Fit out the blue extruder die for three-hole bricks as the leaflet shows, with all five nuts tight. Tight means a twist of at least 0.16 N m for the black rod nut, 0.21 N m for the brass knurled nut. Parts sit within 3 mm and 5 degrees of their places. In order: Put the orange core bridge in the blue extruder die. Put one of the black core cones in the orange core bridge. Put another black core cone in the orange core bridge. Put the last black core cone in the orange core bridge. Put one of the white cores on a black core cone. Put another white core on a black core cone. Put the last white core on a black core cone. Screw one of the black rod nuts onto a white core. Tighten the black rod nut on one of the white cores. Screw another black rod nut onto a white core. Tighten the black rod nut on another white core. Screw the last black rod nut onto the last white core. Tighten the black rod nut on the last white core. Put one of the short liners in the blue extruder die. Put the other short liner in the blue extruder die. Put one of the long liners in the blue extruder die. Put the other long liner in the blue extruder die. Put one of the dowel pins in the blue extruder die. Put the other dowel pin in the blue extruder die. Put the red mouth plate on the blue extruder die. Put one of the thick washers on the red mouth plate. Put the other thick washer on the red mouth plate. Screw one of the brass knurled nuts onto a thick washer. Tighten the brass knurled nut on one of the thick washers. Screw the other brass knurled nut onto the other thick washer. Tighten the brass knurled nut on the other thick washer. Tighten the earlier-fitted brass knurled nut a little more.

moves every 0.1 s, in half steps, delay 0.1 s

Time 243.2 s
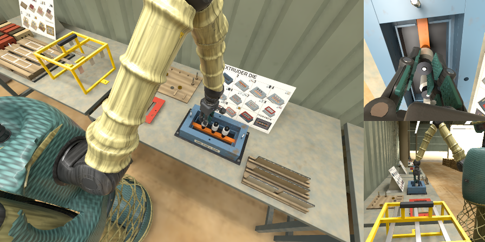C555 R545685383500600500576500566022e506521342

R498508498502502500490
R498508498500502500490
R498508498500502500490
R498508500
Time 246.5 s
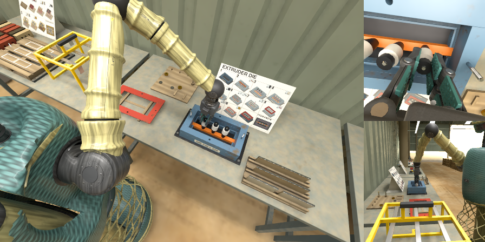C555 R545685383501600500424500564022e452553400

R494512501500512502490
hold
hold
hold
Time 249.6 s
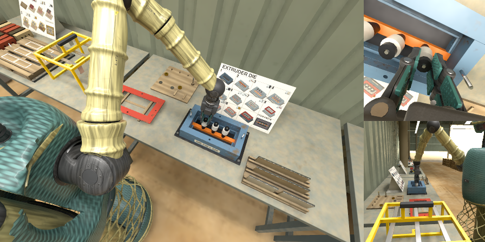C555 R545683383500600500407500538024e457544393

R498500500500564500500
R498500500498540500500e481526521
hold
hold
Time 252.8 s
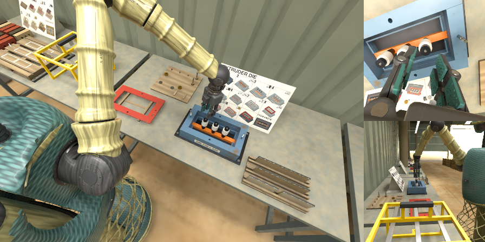C555 R546666381500600500452500588036e447542391

R501500496 B500500458
B500500446
R501498496500502500500 B500500437
B500500431
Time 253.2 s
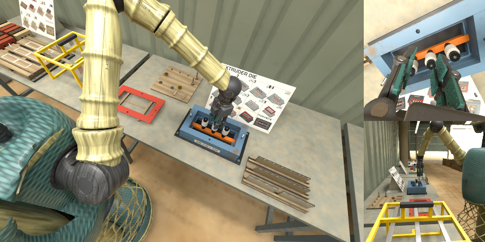C555 R557666359500600500465500594036e462542381

R500500498 B500500425
B500500423
B500500423
B501500425
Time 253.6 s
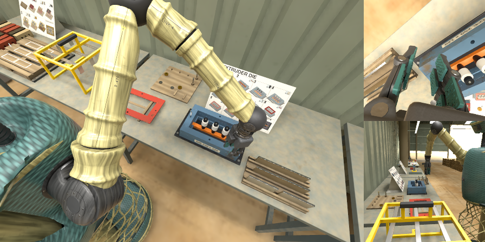C555 R569666320500600500487500599036e481542362

B501500430
B500500436
B500500445
R498498502 B500500456
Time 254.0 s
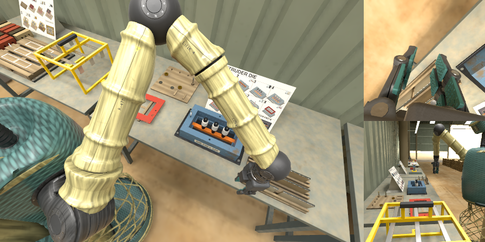C555 R572666283500600500507500600036e493542344

B500500467
B500500479
R499498504
R499500506
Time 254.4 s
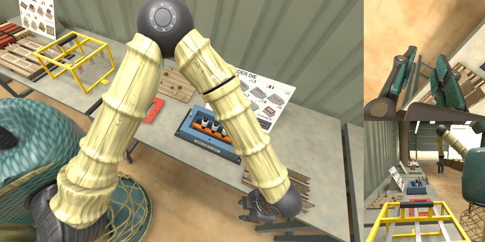C555 R570666268500600500516500599036e497542337

hold
hold
R500498498
hold
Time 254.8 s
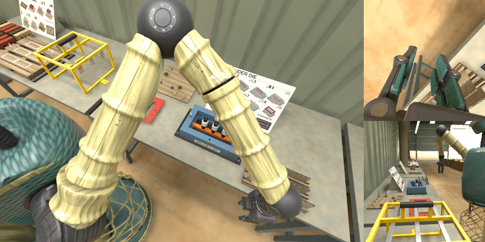C555 R570666268500600500516500599036e496542337

hold
R502500502500496500500
R512504513500470500500
R524510523500442500500e507466457
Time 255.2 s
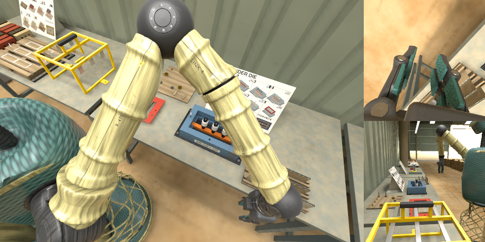C555 R571666269500600500512500599036e497541336

R534514534500422500500e512452433
R539516539500412500500e518460434
R540516541500408500500e522472445
R540516543500406500500e523478448
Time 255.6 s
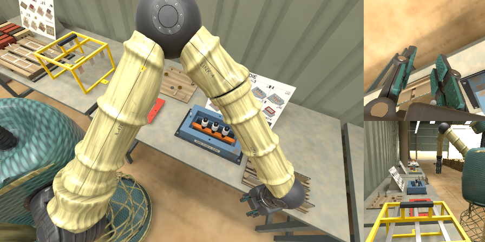C555 R578669276500600499454501589036e500533324

R538516541502408500500e525484448
R539516539502408498500e530486447
R539516539502408498500e532488445
R538516541500408500500e534492446
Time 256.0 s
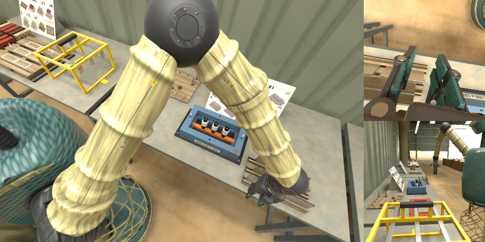C555 R587673285500600500408500539036e507531313

R540516541500408500500e536498446
R540516541502406500500
R538516541502408500500
R538516541500408498500
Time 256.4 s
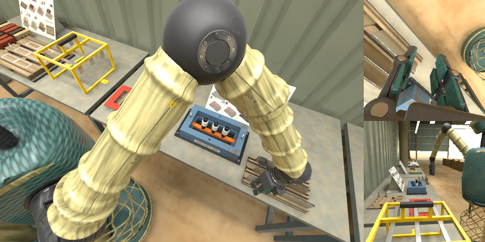C555 R595677294500600500404499471036e515531302

R538516541500408498500
R537514538500414500497
R529512529502432500500
R518508520502454500500
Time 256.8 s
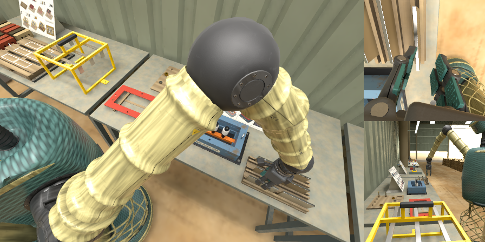C555 R604680302500600499442500418034e523534293

R508504510500476498500
R501500504500492498500
hold
R500498500
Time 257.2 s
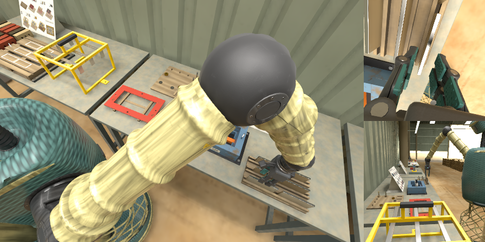C555 R605681304500600500456500410033e524535291

hold
hold
hold
R503508497
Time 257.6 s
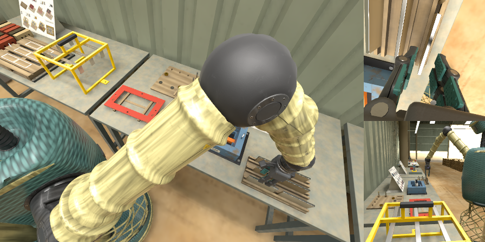C555 R606681304500600500456500410033e524535291

R508520491
R512536490500500502500
R512546492
R507544495
